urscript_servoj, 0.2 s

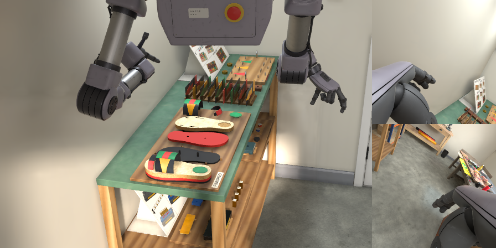R joints 20 -3 58 -36 -96 118, 462 -348 196, 0 0 -100, -42 -91 0, 96, tips 15 -12 123, 26 105 124, 5 106 125, -11 40 66, -27 38 60. L joints -36 16 127 -33 -29 113, 390 324 416, 76 -38 -53, -52 -84 -14, 96, tips 15 12 123, 26 -105 124, 5 -106 125, -16 -106 122, -40 -102 103. Torso joints 799. Base. Camera -1254 -162 1010, 87 19 -46, 18 -98 -6
servoj([0.3549, -0.0533, 1.0118, -0.6236, -1.6731, 2.0649]) # right
rq_move(0) # right
set_thumb([0.015, -0.012, 0.123]) # right
set_index([0.026, 0.105, 0.124]) # right
set_middle([0.005, 0.106, 0.125]) # right
set_ring([-0.011, 0.040, 0.066]) # right
set_little([-0.027, 0.038, 0.060]) # right
servoj([-0.6313, 0.2786, 2.2214, -0.5833, -0.5095, 1.9703]) # left
rq_move(0) # left
set_thumb([0.015, 0.012, 0.123]) # left
set_index([0.026, -0.105, 0.124]) # left
set_middle([0.005, -0.106, 0.125]) # left
set_ring([-0.016, -0.106, 0.122]) # left
set_little([-0.040, -0.102, 0.103]) # left
set_torso([0.799])
set_base([0.000, 0.000, 0.0000])

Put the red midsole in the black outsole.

servoj([0.3536, -0.0535, 1.0144, -0.6226, -1.6730, 2.0644]) # right
servoj([-0.6310, 0.2775, 2.2208, -0.5852, -0.5095, 1.9711]) # left
set_base([-0.005, -0.021, 0.0713])
